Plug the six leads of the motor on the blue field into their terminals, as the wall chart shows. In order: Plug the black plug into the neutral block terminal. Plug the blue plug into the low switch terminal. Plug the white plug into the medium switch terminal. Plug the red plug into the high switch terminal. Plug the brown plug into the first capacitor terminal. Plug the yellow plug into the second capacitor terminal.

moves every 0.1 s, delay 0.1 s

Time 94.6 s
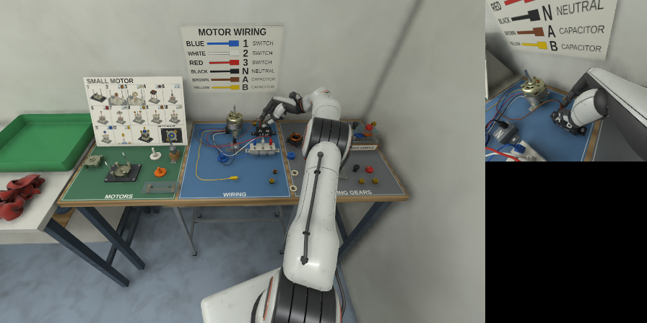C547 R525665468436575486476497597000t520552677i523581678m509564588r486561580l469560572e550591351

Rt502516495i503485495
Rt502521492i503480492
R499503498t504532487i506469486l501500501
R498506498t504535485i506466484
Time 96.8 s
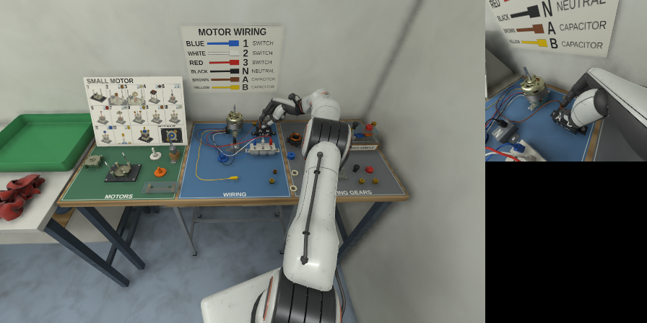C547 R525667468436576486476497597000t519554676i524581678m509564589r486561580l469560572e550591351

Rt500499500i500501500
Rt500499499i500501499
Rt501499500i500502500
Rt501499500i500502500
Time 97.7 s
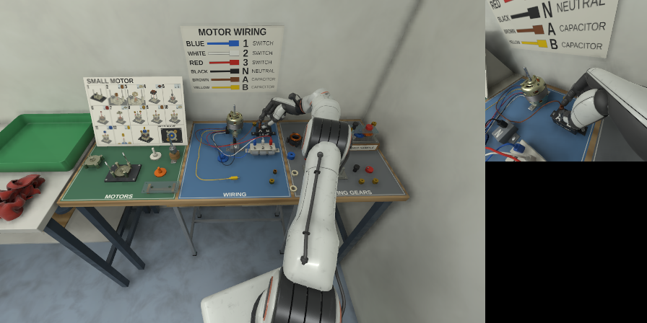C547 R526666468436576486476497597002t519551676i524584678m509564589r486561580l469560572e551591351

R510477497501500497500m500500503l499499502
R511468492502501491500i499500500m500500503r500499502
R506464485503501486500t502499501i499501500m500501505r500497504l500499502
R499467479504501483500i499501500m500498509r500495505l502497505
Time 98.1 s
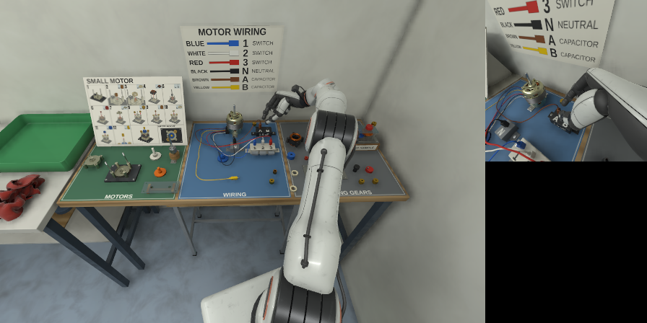C547 R530656466442581489477497597003t519549676i524584678m509564592r487560582l468559574e550584348

R492474474504501482500i499501500m500499506r499498508l501499504
R487478471504501482500t501499500m500500503r499500506l501500503
R483482467503501481500m500500503r499501505l500500502
R480485465503501481500m500500503r500500503l500500502
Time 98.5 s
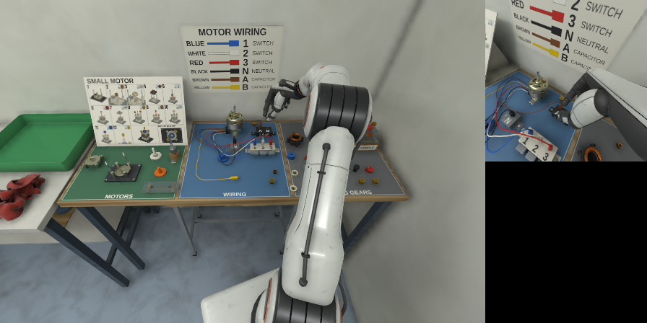C547 R527646454468595496479497598005t521548677i523585678m509563600r486557591l469557580e539555329

R477489464504501481500m500500503r500500503l500500502
R476493464503501481500m500500503l501500502
R476495465503501482500l501500502
R478497468502501484500m500499502l501500502
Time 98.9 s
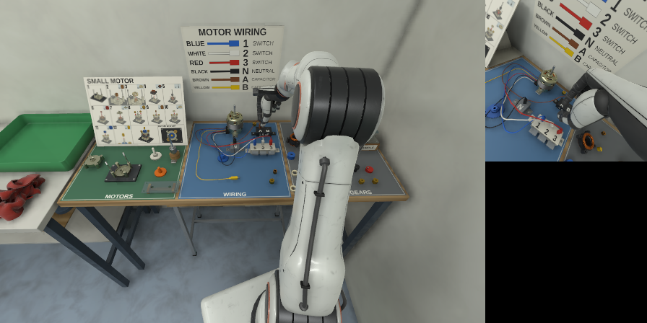C547 R519643439494600503481496598005t521548676i522585678m509563604r486557594l469557582e529542310

R480499471502501486500l500499502
R482501475502500488500
R484502478501500489500
R486502480501501490500l501500501
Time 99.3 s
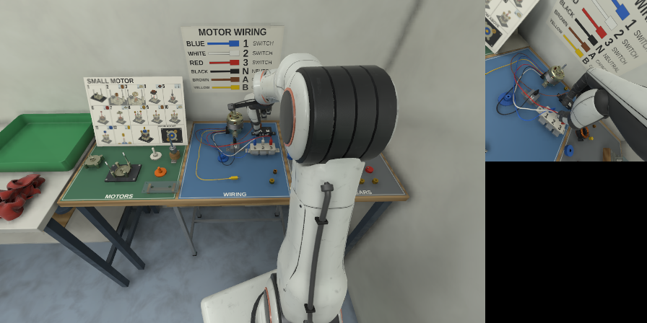C547 R512643428513599506481496598005t521548676i522585678m509562605r486557594l469556584e525537299

R486502482501501491500
R486503481501501491500
R486504480502501490500
R484505478502501489500
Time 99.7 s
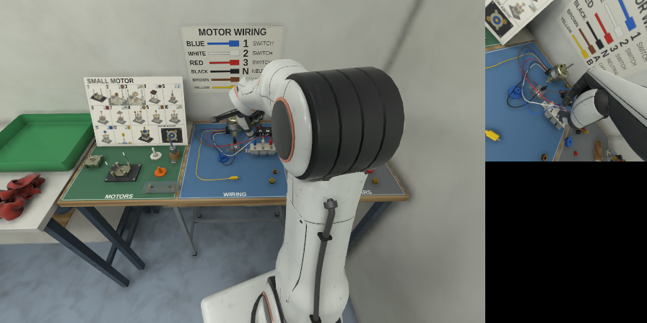C547 R508644421524597508482496598004t521548676i522585678m509562605r486557594l470556585e523536295

R482507476502501488500
R479510472503501486500
R476514469503501484500
R475518467503502483500
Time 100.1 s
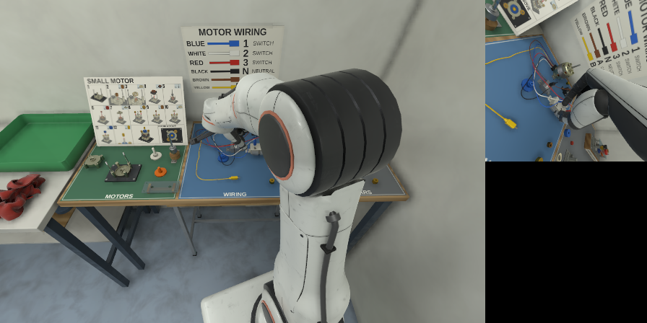C547 R500648410542590512483495598005t521548676i522585678m509562605r486557594l470556585e519535291

R476523468503502482500
R478529470503502482500
R482533473503502483500
R488536479502502485500
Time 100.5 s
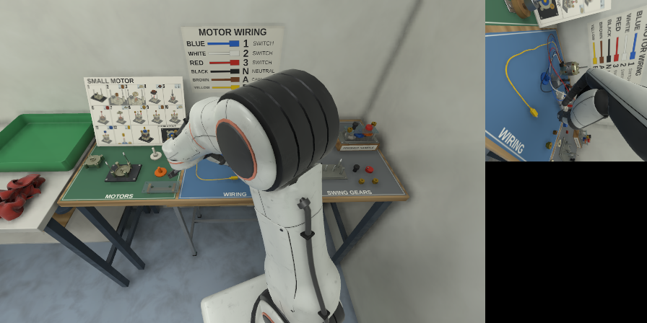C547 R491657398564575516484493598005t521548676i522585678m509562605r486557594l470556585e509538295

R493533486501501489500
R498526493
R501515497
R502506499500500500500
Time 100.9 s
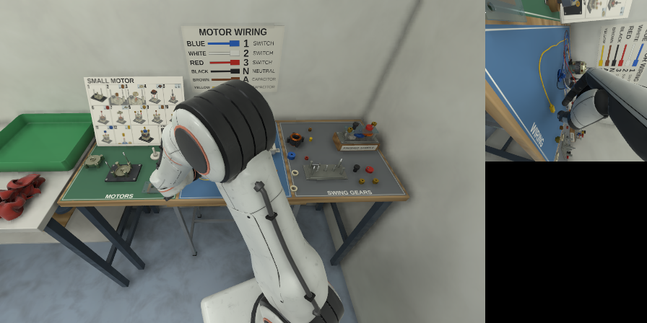C547 R489669393574565516485493599005t521548676i522585678m509562605r486557594l470556585e496545303

hold
hold
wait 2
R502499500
R503499500
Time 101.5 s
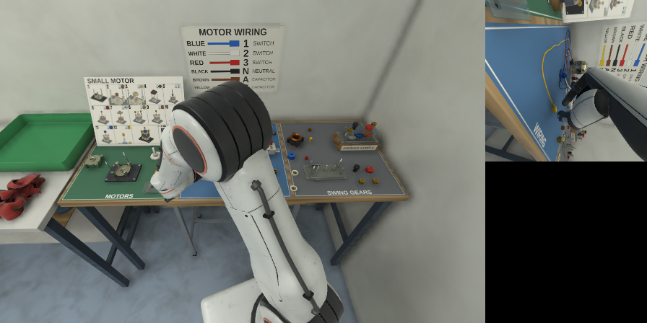C547 R489670393574565517484493599005t521548676i522585678m509562605r486557594l470556585e495546304

hold
hold
hold
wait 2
R503505501499501499500
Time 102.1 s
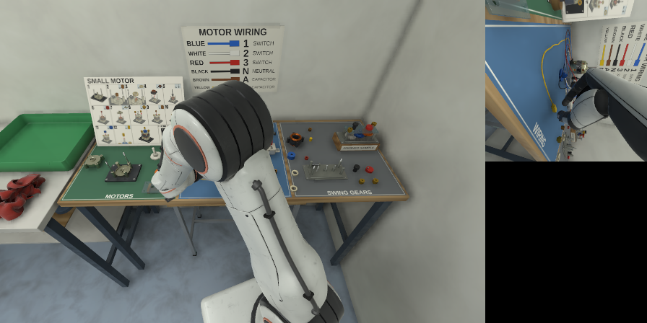C547 R490670393574565517484493599005t521548676i522585678m509562605r486557594l470556585e495546304

R505510501498502499500
R504512501
R502511500
R501509499500500500500
